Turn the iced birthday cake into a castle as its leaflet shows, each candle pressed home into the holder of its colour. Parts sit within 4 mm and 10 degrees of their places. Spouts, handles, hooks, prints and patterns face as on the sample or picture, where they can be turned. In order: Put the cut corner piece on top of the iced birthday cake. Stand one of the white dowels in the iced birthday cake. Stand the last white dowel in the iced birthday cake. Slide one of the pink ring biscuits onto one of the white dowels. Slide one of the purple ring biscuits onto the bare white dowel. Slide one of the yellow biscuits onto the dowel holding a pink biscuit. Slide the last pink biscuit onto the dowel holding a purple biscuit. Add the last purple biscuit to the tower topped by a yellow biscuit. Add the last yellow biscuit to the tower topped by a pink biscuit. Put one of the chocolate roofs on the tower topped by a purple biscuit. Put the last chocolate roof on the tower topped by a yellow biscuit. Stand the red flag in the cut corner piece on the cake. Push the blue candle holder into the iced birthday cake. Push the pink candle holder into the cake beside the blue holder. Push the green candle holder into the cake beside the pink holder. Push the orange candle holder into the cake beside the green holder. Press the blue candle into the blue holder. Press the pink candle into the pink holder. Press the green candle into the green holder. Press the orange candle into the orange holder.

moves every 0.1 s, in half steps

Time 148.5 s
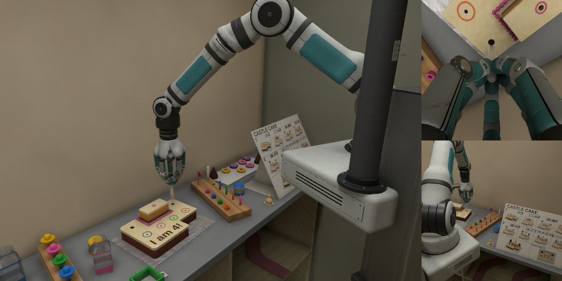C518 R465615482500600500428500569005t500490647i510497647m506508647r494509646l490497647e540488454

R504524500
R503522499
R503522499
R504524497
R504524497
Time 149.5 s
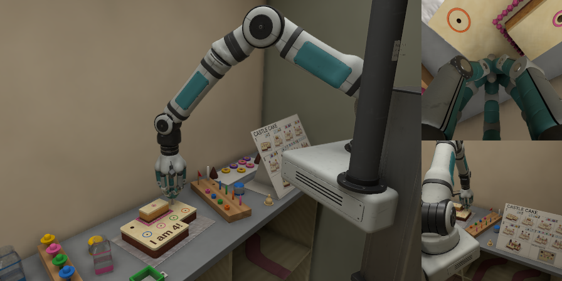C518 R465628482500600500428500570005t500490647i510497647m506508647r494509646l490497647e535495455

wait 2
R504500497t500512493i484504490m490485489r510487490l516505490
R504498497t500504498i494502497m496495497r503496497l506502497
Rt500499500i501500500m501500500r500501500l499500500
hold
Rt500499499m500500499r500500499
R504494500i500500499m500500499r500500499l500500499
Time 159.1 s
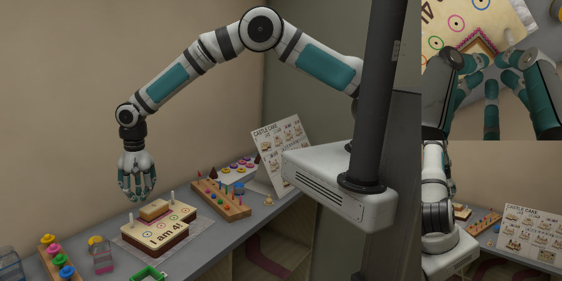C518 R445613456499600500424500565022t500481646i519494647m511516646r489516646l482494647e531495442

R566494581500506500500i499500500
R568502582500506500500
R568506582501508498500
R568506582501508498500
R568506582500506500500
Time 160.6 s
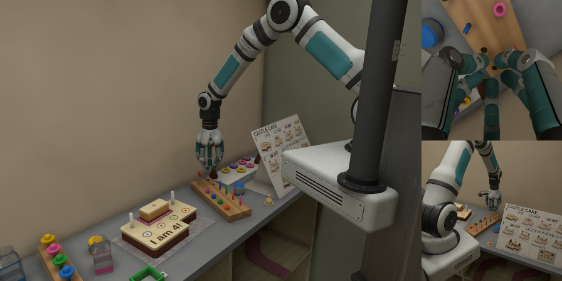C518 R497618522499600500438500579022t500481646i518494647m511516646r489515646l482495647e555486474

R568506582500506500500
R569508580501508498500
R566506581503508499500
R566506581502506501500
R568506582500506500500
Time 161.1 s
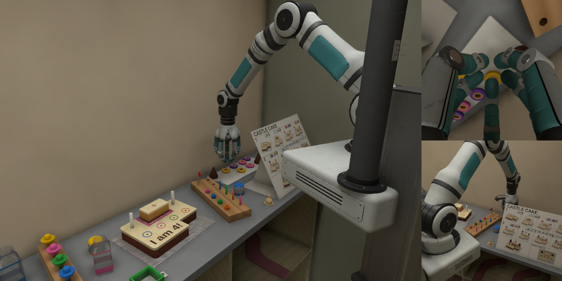C518 R517620548499600500444500583022t500481646i518494647m511516646r489515646l482495647e563490486

R568508582501506498500
R568508582501506498500
R567510579500508500500
R566516578502508501500
R561534574502506501500
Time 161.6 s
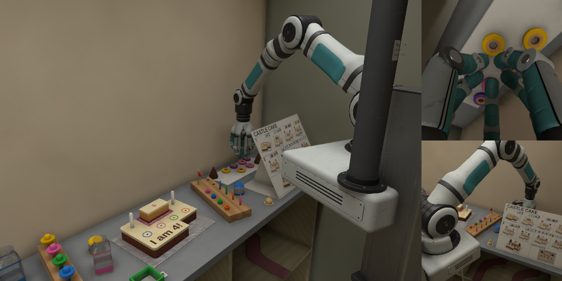C518 R535624570500600500449500586022t500481646i518494647m511516646r489515646l482495647e571499498

R553550563500506500500
R534554540503506499500
R516546517503504499500
R505526503
R503508499
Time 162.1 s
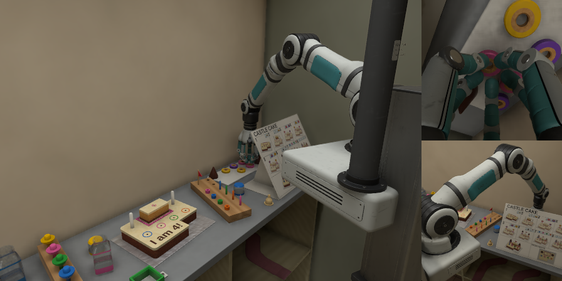C518 R543636580500600500453500588022t500481646i518494647m511516646r489515646l482495647e574511505

hold
hold
Rt500490501i506498500m504505500r497505500l494498500
hold
Rm504505500r496505499
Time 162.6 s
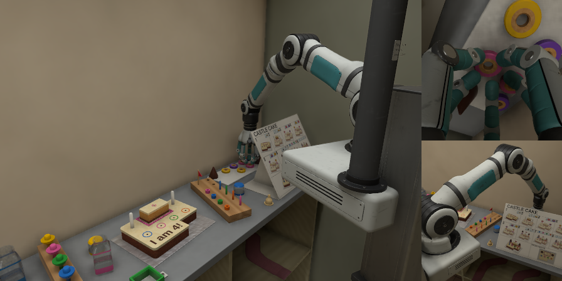C518 R543636580500600500453500588033t500473647i522493646m514519646r487518646l478493647e574511505

Rm503504500r496505499l495498499
Rr496505499l495498499
Rr495506500l494498499
Rr495507501l493498500
Rr494508501l492497501
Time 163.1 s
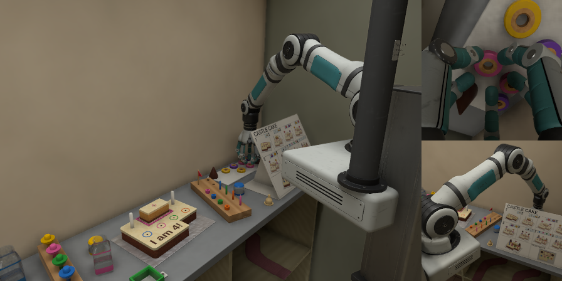C518 R543636580500600500453500588043t500471647i523492647m517522646r481526646l470490646e574511505

Rr495508501l491497501
Rl492497501
hold
hold
R501512498l499500500
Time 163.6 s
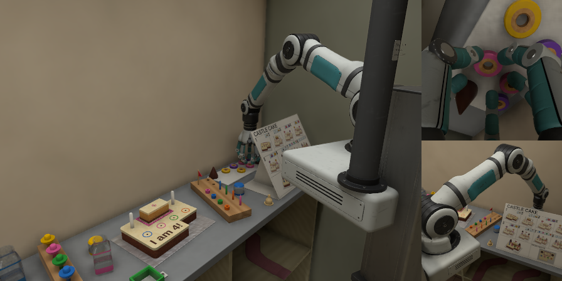C518 R543637580500600500453500588049t500471647i523492647m517523646r477533646l461487647e574511505

R500526496
R500530496
R501524498
R502512501
R503502499
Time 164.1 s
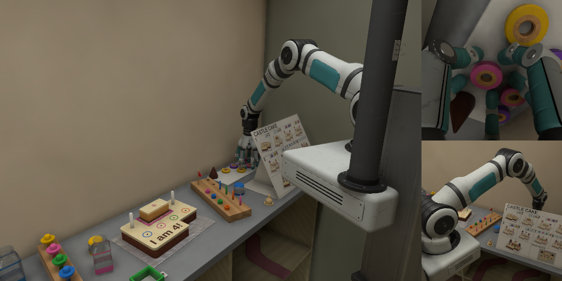C518 R543643580500600500453500588049t500471647i523492647m517523646r477533646l461488647e573515507

Rt500500499
hold
Rt500502500i498501500m499500500r500499500l502500500
Rt500504500i496502500m497497500r502496500l505501500
Ri496502500
Rt500505500i495502500m498497500r503496500l504502500
Rt500504500i495501500m498496500r503496500l504502500
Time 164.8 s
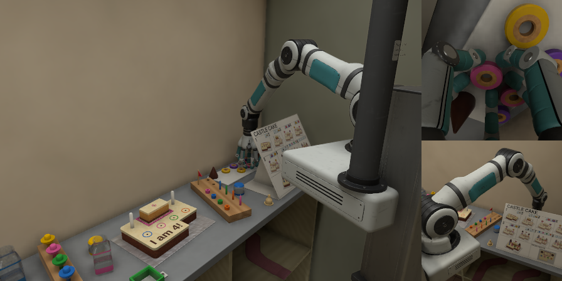C518 R543643580500600500453500588041t500476646i519494646m514520646r478529646l465488646e573515507

Rt500504500i496501500m498497500l504502500
Rt500504500i495501500m498496500r503496500l504501500
Rt500502500i496502500m497496500r503496500l504501500
Rt500499500i495502500r499500500l500499500
Rt500503499i497501499m498498499r502497499l503501499
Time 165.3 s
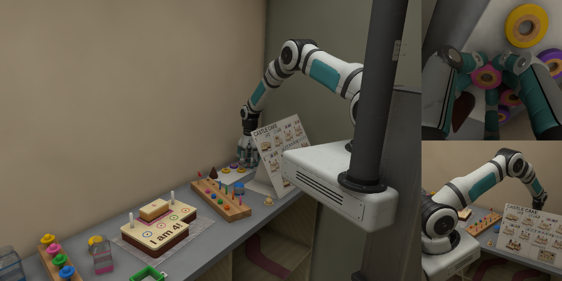C518 R543643580500600500453500588034t500479647i514495647m512516647r480527647l468490647e573515507

Rt500507497i493502496m496495496r505493497l508503497
Rt500509496i489504493m493491494r509489495l513505495
Rt500508496i489504493m493490494l513504495
Rr508489495
Rm494492494
Rr507489495
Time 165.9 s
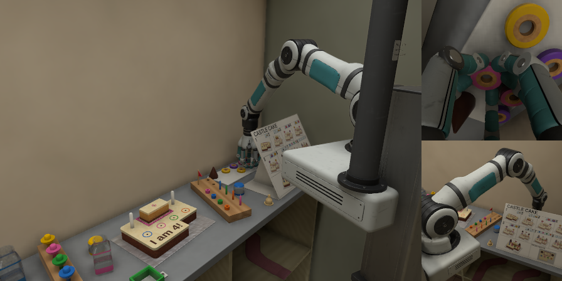C518 R543643580500600500453500588031t500481646i513496646m511515646r481526646l469490646e573515507

hold
R502496496
R500476496
R494450490
R478432469
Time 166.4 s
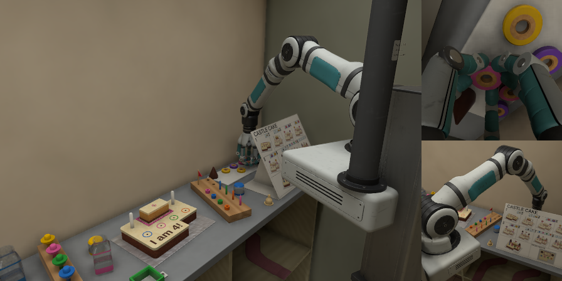C518 R542638579500600500453500588031t500481646i513496646m511515645r481526646l469490646e573511505

R462432447500498500500
R447446433i490504494m493493496l513503495
R441462423
R438476419499498502500
R437482416
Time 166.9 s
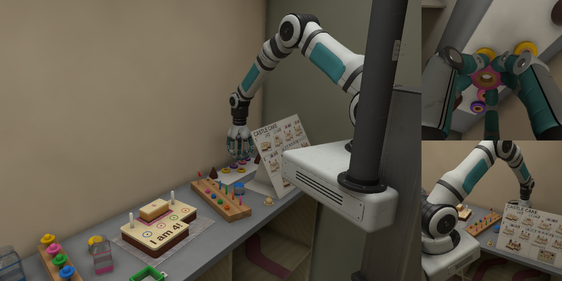C518 R527625561500600501452499587031t500481646i513496646m511515646r481526646l469490646e567496493

R437484416498498499500
R437484416
R437486416499498502500
R437486416499498502500
R439484417
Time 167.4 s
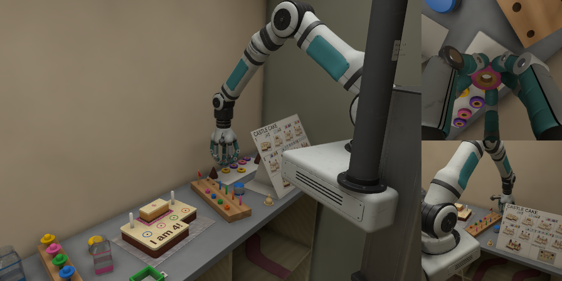C518 R509622538500600500450500587031t500481646i513496646m511515646r481526646l469490646e559489481

R437484416500498500500
R437484416
R437486416499498502500
R438486419i491505494r508489495l513504495
R438484419
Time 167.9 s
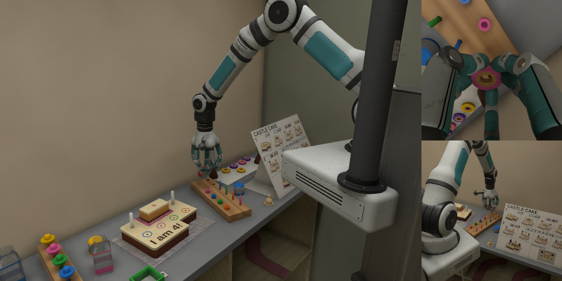C518 R491618515500600501449499586031t500481646i513496646m511515646r481526646l469490646e551486469

R437484416498498499500
R437484416
R437486416499498502500
R437484416499498502500
R437484416499498502500
